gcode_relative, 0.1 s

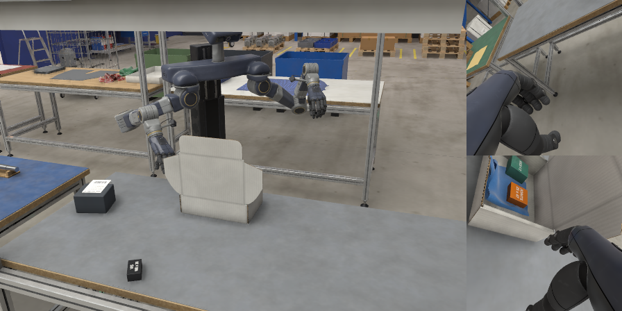R 452 -488 123, 4 -15 -99, 98 19 1, 96, tips 15 -13 123, 21 106 124, 4 106 125, -13 107 122, -28 104 103. L 381 327 193, 8 -4 -100, -90 42 -9, 41, tips 16 -19 124, 21 -75 125, 4 -74 125, -12 -75 122, -27 -77 109. Base. Camera 1906 -1022 793, -80 47 -37, 51 86 -3

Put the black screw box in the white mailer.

T1 G91 G1 X-12.4 Y-16.5 Z-2.0 A1.2 B0.1 C-2.6 S96.0
